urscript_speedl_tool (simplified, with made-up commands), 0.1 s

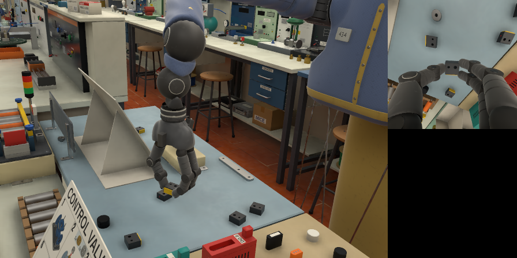R -40 478 827, 0 100 0, 83 0 -56, 26, tips 0 -26 176, 15 23 178, -15 23 177. Base. Camera 567, 1 37 93, 100 -3 0

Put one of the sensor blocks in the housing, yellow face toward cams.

speedl(in_tool([0.199, -0.132, -0.112, -0.01, -0.03, -0.80]), a=5)
rq_move(235)
set_thumb([0.000, 0.000, 0.000])
set_index([0.000, 0.000, 0.000])
set_middle([0.000, 0.000, 0.000])
set_base([0.000, 0.000, 0.00])
